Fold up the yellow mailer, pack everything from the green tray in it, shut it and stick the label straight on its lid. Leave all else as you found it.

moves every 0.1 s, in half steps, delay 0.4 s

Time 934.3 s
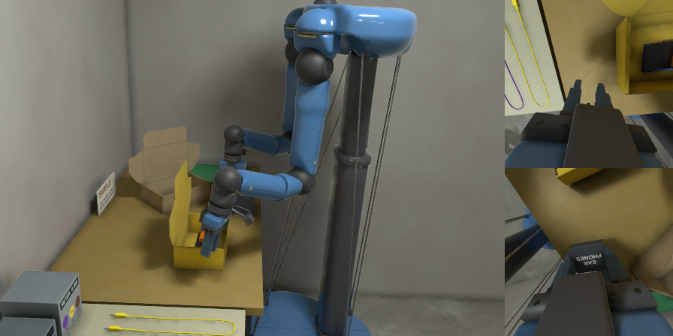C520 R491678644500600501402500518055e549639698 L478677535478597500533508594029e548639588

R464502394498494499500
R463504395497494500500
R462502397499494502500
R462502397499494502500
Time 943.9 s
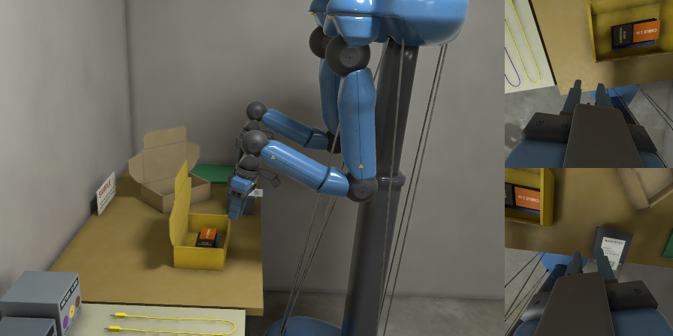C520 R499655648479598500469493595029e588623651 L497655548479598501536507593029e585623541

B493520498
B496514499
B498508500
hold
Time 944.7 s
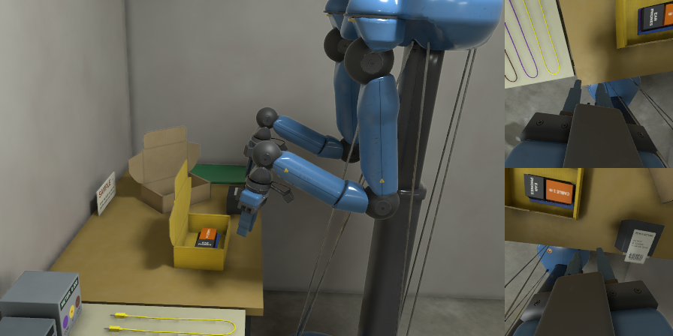C520 R507655626479598501470493595029e595623628 L504655526479598501537507593029e591623518

hold
hold
hold
hold
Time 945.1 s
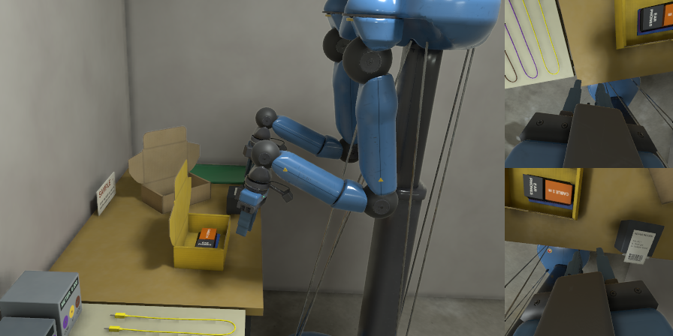C520 R507655627479598500470493595029e595623628 L503655527479598501537507593029e591623518

R468494499502472497503 L470494517495528496503
R439488495506446492505 L440488530493556492505
R426486495507436490500 L427486535494564491500
R424486496507436490507 L425488534493564490507
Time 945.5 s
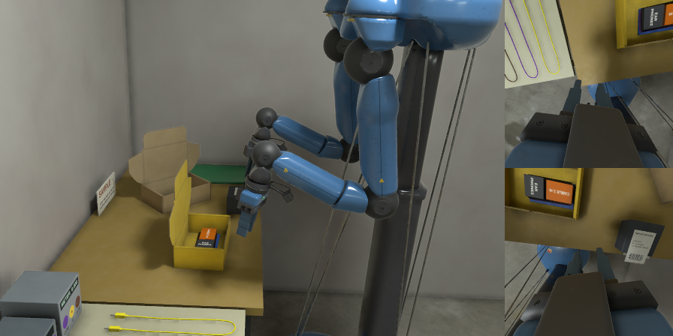C520 R507655626479598500470493595029e595623628 L504655526479598501537507593029e591623518

R425486497508436493500 L428486534492564494500
R430484498508436499500 L429484535493564500500
R432484497509438502500 L432484534493564502500
R430484498509438502500 L431484533492562504500
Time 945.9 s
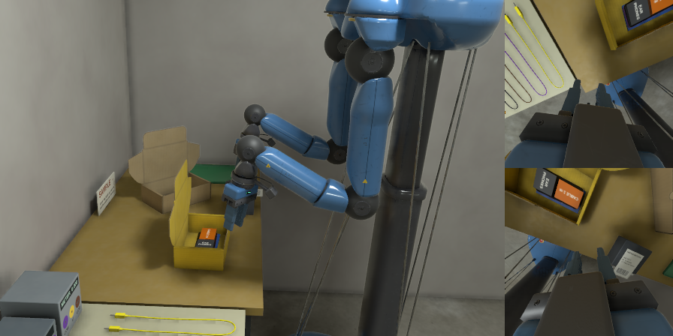C520 R497653626484599498440492580034e580625628 L493653532484599504565508575034e576625519

R420486498508440499500 L422486532493558500500
R407490498509448494497 L410490528492552494494
R400498500507468488500 L401498519491534488500
R408504504503486482500 L406504510494514485500
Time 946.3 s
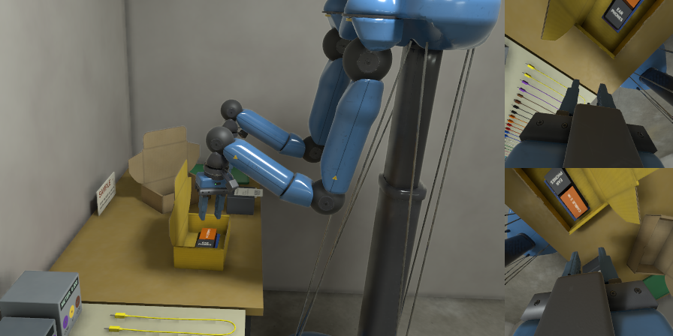C520 R480650625488599497410490542036e561624627 L477650539489599504593509535036e556623523

R445502504501496488497 L443504503497504490500
R483500502 L484500501500500497500
hold
L508494499
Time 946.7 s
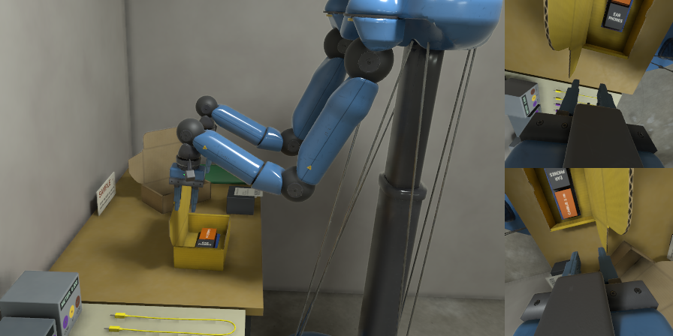C520 R461648624494600500400494506033e539617626 L458648545495600501600505498036e534616528

hold
hold
hold
hold
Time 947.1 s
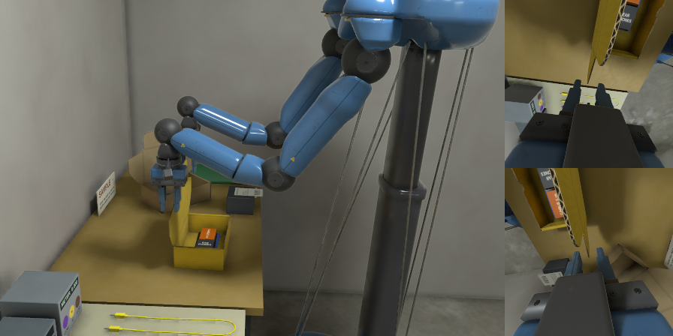C520 R453649625500600500400500504030e530612626 L450649545500600500600500496030e526612530

hold
hold
hold
R504498498 L503498500
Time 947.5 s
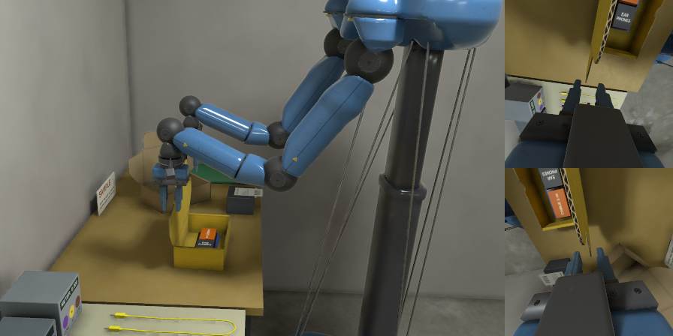C520 R453649625499600500400499504030e531612626 L450648545499600500600501496030e526612529

L503500500
hold
hold
hold
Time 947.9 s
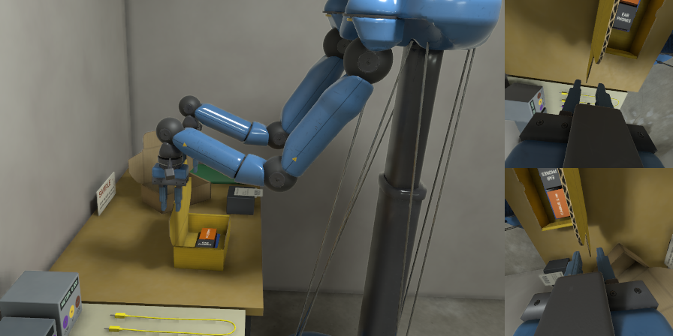C520 R453649625499600500400499504030e531612626 L450648545499600500600501496030e526612529

hold
R498530509 L498530509
R495558516 L494560515
R498554513 L496554512
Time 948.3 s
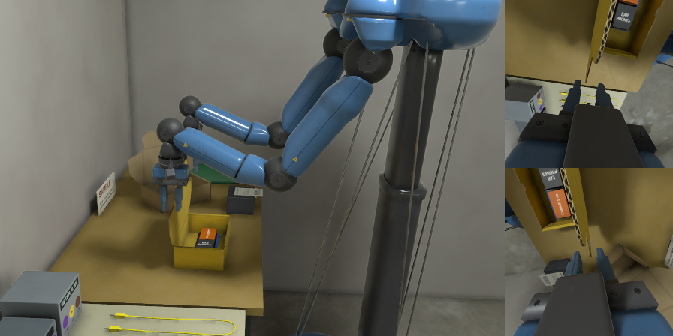C520 R454649624499600500400499504030e531613626 L451649545499600500600501496030e526612529

R499534504500500500497 L496532505500500500497
R500516500 L499516502
R501504498 L501506498
hold
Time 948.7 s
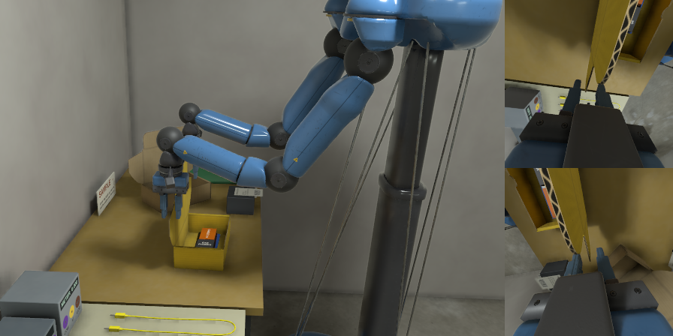C520 R453657626500600500400500504030e532613627 L450657547500600500600500496030e527612530

R502500501500500500497
hold
R500500500500500500497
L499498502500500500497
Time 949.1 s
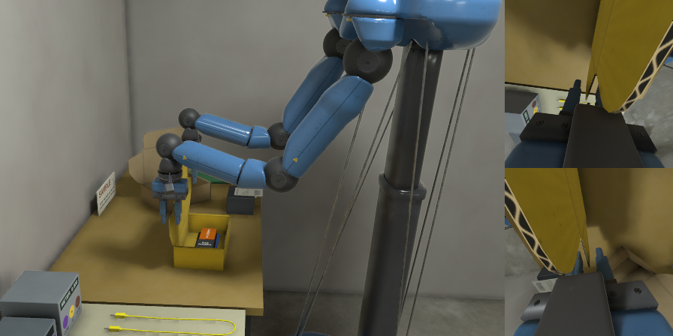C520 R453660627500600500400500504027e532613627 L450660547500600500600500496030e527612530

R500500500500500500497 L500498500
L500500500500500500497
R500498500500500500497
L502498501500500500497
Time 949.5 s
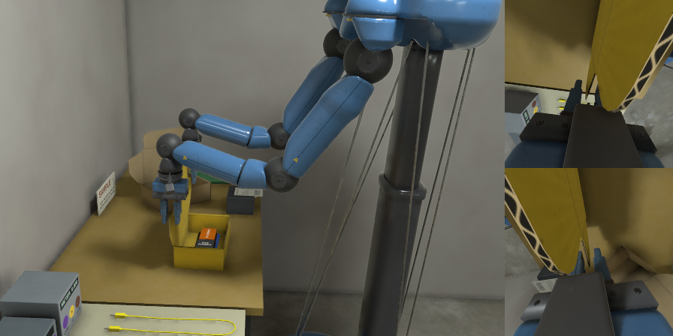C520 R453660627499600500400499504021e532614627 L450660547500600500600500496024e527612530

R500500500500500500497
L500500500500500500497
R501500498500500500497
L501500498500500500497
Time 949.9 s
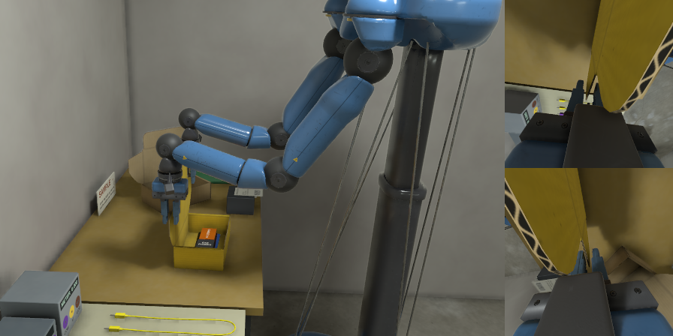C520 R453660627500600500400500504015e532613627 L449660547500600500600500496018e527612530

R500500500500500500497 L501500498
L498500499500500500497
hold
L500500500500500500497
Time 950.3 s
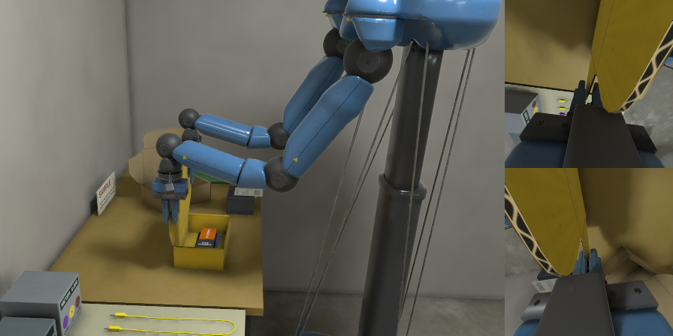C520 R453660627500600500400500504008e532613627 L449660547500600500600500496012e527612530

R500500500500500500497
L500500500500500500497
R507500498499516502500 L509502502502484501500
R521500496498544503507 L522502501500456503500
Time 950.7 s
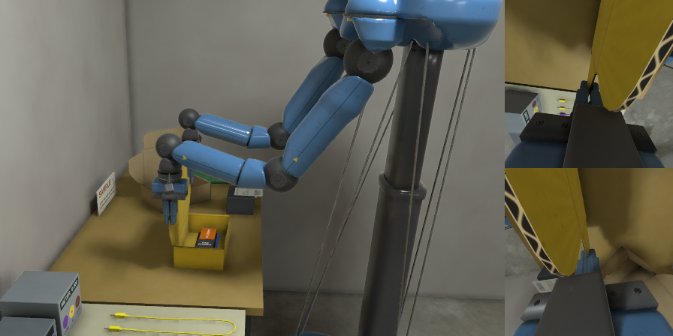C520 R453660627500600500400500504003e532613627 L449660547500600500600500496003e527612530

R530502490498562506500 L531502505502438504507
R532502487497568508500 L536504509504432505500
R533504482495568506500 L535504513505432506500
R530504480495568506500 L531506518505432506500
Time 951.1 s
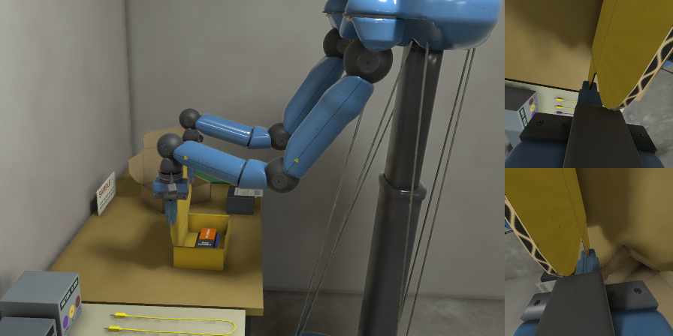C520 R454660627499600500401499513002e533614627 L451660547499600500600501506002e528613530

R527504477494568508500 L530506520507432508500
R526506475493568510500 L530508523507432508500
R525508473492566511500 L529508524510434510500
R523510472490562513500 L528512526512438511500
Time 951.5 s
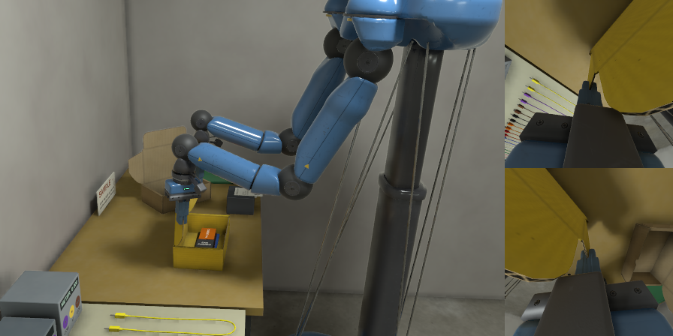C520 R461661624493600500420495560003e542618627 L458660549493600500584505554002e536617529

R523512472489560514500 L527512525512440514500
R523512472488558516500 L525514526514442515500
R522516477487552520500 L525518523513448520500
R522520481490540527500 L525522516514460525500
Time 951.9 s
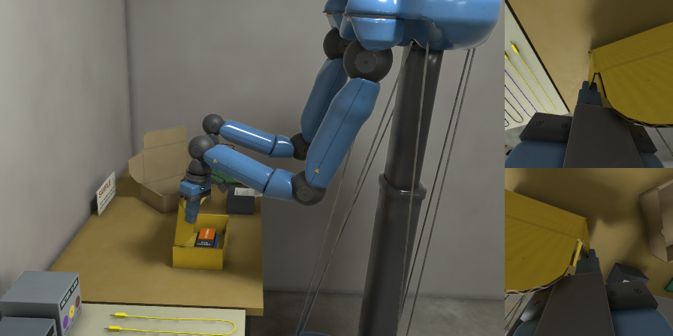C520 R467662619485599500461494592003e552622626 L464662553485599501547506588003e546621528

R522526487493524530500 L526528509510476530500
R525528493498510533500 L525530503506490532500
R524530498501502536500 L524534501504498535500
R521532498501498536500 L521534498503500537500
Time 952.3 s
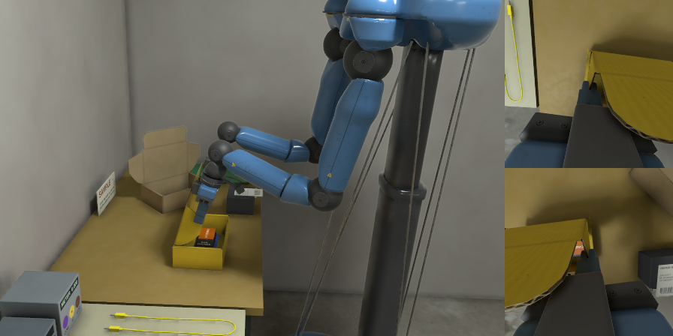C520 R471665614469595501502499600003e565624626 L469665558469595501506501600003e557623526

R516532499502498534500 L520536497501500536500
R514534501502500534500 L515538496501502536500
R513536502504500535500 L514538498501502536500
R513536502504498535500 L515538496499500534500
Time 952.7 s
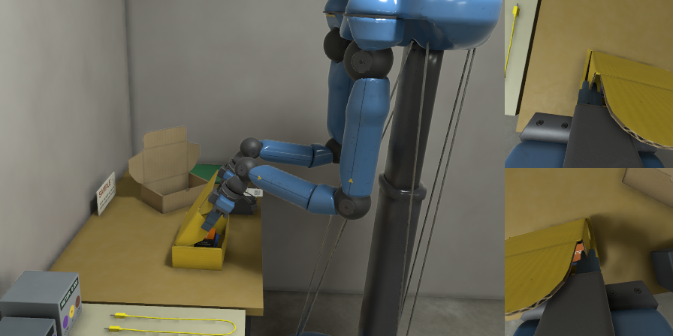C520 R477671613444583502509503600003e585625629 L474671559445583502499497600003e574625519

R511526498503498527500 L513530500501502526521
R507512498 L507516500502502511500
R501502498499500502500
hold
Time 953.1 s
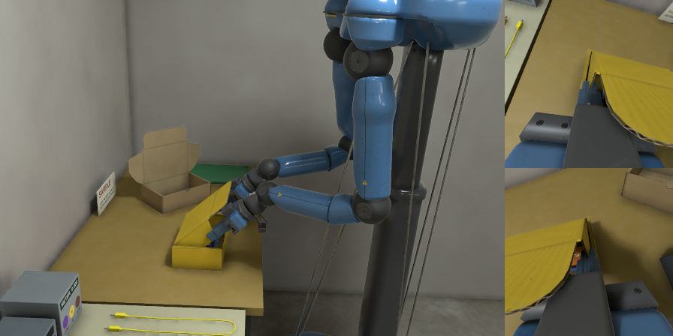C520 R480679613424564504507503600003e597622634 L477679559423564502501497600003e584624511

hold
hold
hold
hold
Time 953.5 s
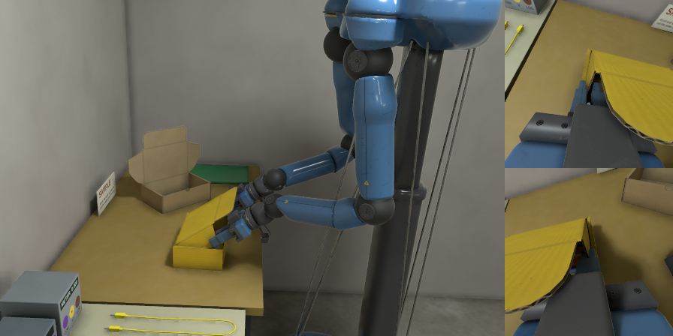C520 R481681613418558503506503600002e600621636 L479682559418557503502497600024e586623509

hold
hold
R497502500 L497500500
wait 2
L500500500
hold
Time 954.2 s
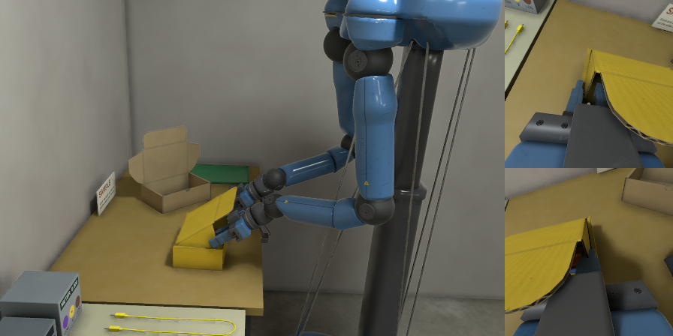C520 R481681613418558503506503600002e600622636 L478682559418557503502497600024e586623509

R499502502500500500490 L506496499
L538472496
L565452486500502497500
R500500500 L546462455500504490500
L512478427499508482506
L490482430500512477500
